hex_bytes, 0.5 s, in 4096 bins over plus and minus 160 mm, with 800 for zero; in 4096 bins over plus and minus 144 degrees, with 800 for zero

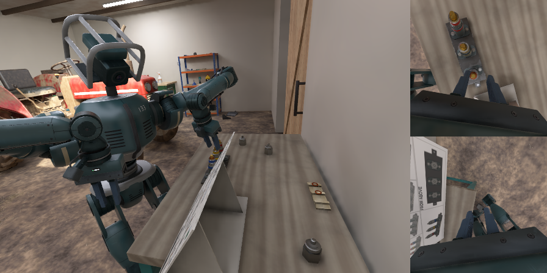R -281 323 433, 0 100 0, -98 0 -17, 25. L 5 331 759, 23 95 23, 70 0 -71, 38. Base. Camera 495, -3 35 93, 100 9 0

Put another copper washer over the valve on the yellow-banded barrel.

800800800800800800C65A81C7C5DE7C37F48AFA72800800800
